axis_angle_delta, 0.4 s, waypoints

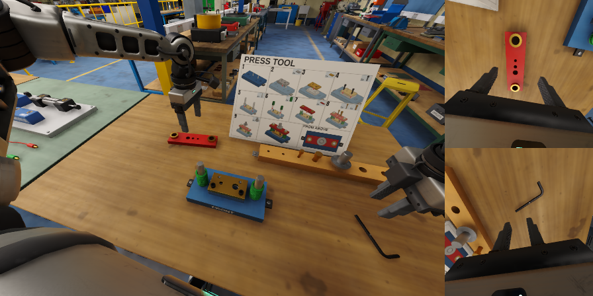R 359 -260 93, 0 0 -100, -100 -5 0, 32. L 483 262 109, 0 0 -100, -100 1 0, 85. Base. Head 19 46. Camera 116 26 409, 66 22 -72, 32 -95 0

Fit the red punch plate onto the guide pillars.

right position: 0.0 0.0 0.0
left position: 0.8 1.3 -2.3; rotation: 0.04 -0.01 1.00 11.1
base: 0.0 0.0 0.0
head: 0.1 -0.1
